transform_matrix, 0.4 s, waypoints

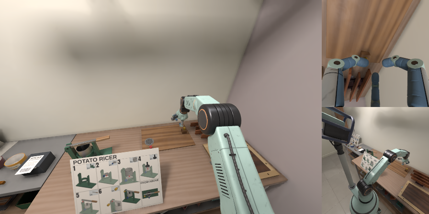R 717 -74 157, 35 0 -94, 93 -12 35, 34, tips 0 -25 133, 22 13 133, -22 13 133. Base. Camera 57 195 731, 84 -14 -53, -17 -99 0
matrix: 0.117 0.928 0.354 0.717 0.992 -0.123 -0.004 -0.074 0.040 0.352 -0.935 0.157; gripper: 0.034; thumb: 0.000 -0.025 0.133; index: 0.022 0.013 0.133; middle: -0.022 0.013 0.133
base: 0.000 0.000 0.000

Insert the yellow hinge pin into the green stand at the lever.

matrix: 0.174 0.958 0.228 0.734 0.985 -0.170 -0.036 -0.136 0.004 0.231 -0.973 0.098
